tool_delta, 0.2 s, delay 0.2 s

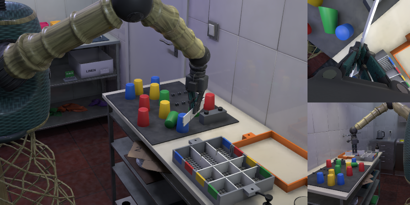R 179 698 1392, -2 100 -1, 87 1 -49, 3. Base. Camera 841, 0 44 90, 100 -1 0

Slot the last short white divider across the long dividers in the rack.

R427566500501499532497 B500500500
